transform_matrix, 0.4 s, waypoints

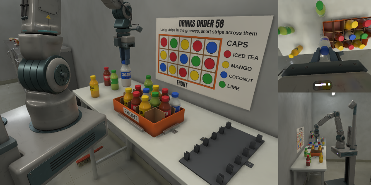R 453 -8 239, 0 0 -100, -34 -94 0, 28. Base. Camera -226 -519 434, 77 50 -39, 53 -85 -2
matrix: 0.942 -0.335 0.004 0.453 -0.335 -0.942 -0.001 -0.008 0.004 -0.001 -1.000 0.239; gripper: 0.028
base: 0.000 0.000 0.000

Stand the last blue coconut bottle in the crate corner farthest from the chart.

matrix: 0.942 -0.335 -0.002 0.395 -0.335 -0.942 -0.002 -0.021 -0.001 0.003 -1.000 0.229; gripper: 0.024
